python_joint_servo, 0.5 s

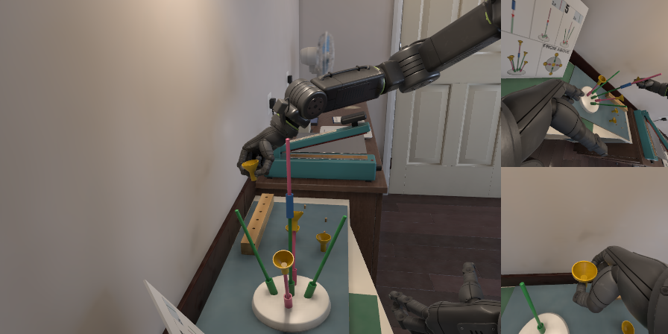R joints 23 56 -33 93 41 -49 85, 571 -351 199, 27 50 -82, 72 -68 -17, 3, tips 15 26 90, 15 48 92, 5 37 55, -8 33 50, -18 33 45. L joints -9 10 -4 106 71 -66 35, 397 49 191, -22 -96 -15, -88 13 45, 81, tips 13 10 103, 18 -89 104, 3 -90 105, -11 -90 102, -24 -88 86. Torso joints 891. Base. Camera 678 455 533, -12 -93 -36, -99 15 -5
right.servo_j([0.398, 0.979, -0.580, 1.623, 0.707, -0.856, 1.486])
right.gripper.move(0.003)
right.move_thumb(0.015, 0.026, 0.090)
right.move_index(0.015, 0.048, 0.092)
right.move_middle(0.005, 0.037, 0.055)
right.move_ring(-0.008, 0.033, 0.050)
right.move_little(-0.018, 0.033, 0.045)
left.servo_j([-0.156, 0.177, -0.064, 1.852, 1.239, -1.158, 0.618])
left.gripper.move(0.081)
left.move_thumb(0.013, 0.010, 0.103)
left.move_index(0.018, -0.089, 0.104)
left.move_middle(0.003, -0.090, 0.105)
left.move_ring(-0.011, -0.090, 0.102)
left.move_little(-0.024, -0.088, 0.086)
torso.move(0.891)
base.move(0.000, 0.000, 0.000)

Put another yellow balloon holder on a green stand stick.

right.servo_j([0.711, 0.717, -0.695, 1.302, 1.015, -0.983, 1.026])
right.gripper.move(0.000)
right.move_thumb(0.016, 0.031, 0.088)
right.move_index(0.017, 0.043, 0.089)
right.move_middle(0.005, 0.037, 0.056)
right.move_ring(-0.008, 0.034, 0.049)
right.move_little(-0.017, 0.033, 0.045)
left.servo_j([-0.158, 0.178, -0.064, 1.855, 1.239, -1.157, 0.618])
